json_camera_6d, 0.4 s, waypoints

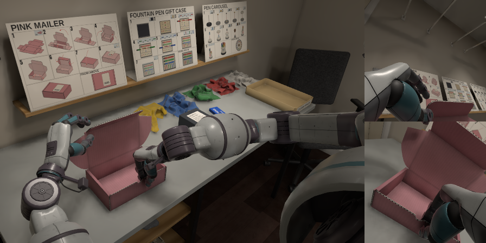R -126 200 1004, -10 84 54, -67 -46 58, 0, tips 20 45 153, 28 64 155, 7 65 155. L -287 29 876, 28 -18 94, 33 94 8, 24, tips 21 -36 153, 30 -80 154, 6 -81 154. Base. Camera 763, 10 -85 -52
{"right": {"position": [-0.126, 0.200, 1.004], "rotation": [-0.736, 0.300, -0.607, -0.669, -0.459, 0.585], "gripper": 0.000, "thumb": [0.020, 0.045, 0.153], "index": [0.028, 0.064, 0.155], "middle": [0.007, 0.065, 0.155]}, "left": {"position": [-0.287, 0.029, 0.876], "rotation": [0.901, -0.288, -0.324, 0.329, 0.941, 0.078], "gripper": 0.024, "thumb": [0.021, -0.036, 0.153], "index": [0.030, -0.080, 0.154], "middle": [0.006, -0.081, 0.154]}, "base": [0.000, 0.000, 0.000]}

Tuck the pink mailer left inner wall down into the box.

{"right": {"position": [-0.126, 0.202, 1.004], "rotation": [-0.736, 0.301, -0.607, -0.670, -0.457, 0.585], "gripper": 0.003, "thumb": [0.020, 0.042, 0.152], "index": [0.027, 0.068, 0.154], "middle": [0.007, 0.069, 0.155]}, "left": {"position": [-0.297, 0.036, 0.844], "rotation": [0.900, -0.288, -0.328, 0.329, 0.941, 0.077], "gripper": 0.024, "thumb": [0.021, -0.036, 0.153], "index": [0.030, -0.080, 0.154], "middle": [0.006, -0.081, 0.155]}, "base": [0.000, 0.000, 0.000]}
